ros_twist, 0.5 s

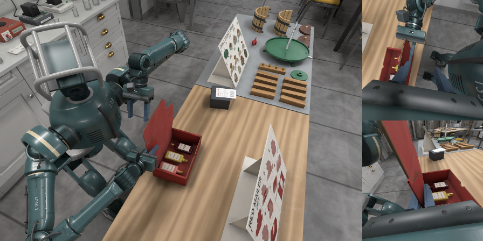R 333 46 935, -14 93 -34, 98 18 10, 9. L 254 66 1063, 18 -45 -88, -98 -17 -11, 60. Base. Camera 702 -343 1706, -34 56 -75, 85 52 0

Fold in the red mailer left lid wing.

right_twist: {linear: {x: 0.000, y: 0.000, z: 0.000}, angular: {x: 0.00, y: 0.00, z: 0.00}}
right_gripper: {position: 0.000}
left_twist: {linear: {x: 0.121, y: 0.009, z: -0.064}, angular: {x: 0.00, y: 0.00, z: 0.00}}
left_gripper: {position: 0.060}
cmd_vel: {linear: {x: 0.000, y: 0.000}, angular: {z: 0.000}}
